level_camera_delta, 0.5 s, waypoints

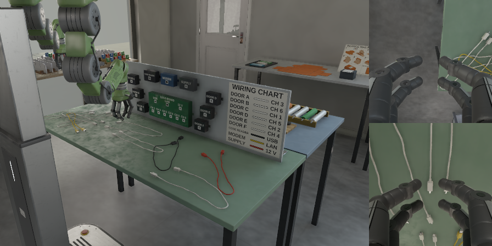R -323 559 1483, 0 100 -1, -60 -1 -80, 24, tips 18 -20 147, 18 20 147, -18 20 147, -18 -20 147. L -787 398 1957, 0 100 0, 76 0 -65, 23, tips 18 20 146, 18 -20 146, -18 -20 146, -18 20 146. Base. Camera 665, 0 37 93, 100 0 0

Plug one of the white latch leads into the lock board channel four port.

R498513500501500500501t500500500i500500500m500500500r500500500 L500500500500500500501t500500501i500499501m500499501r500501501 B500500500
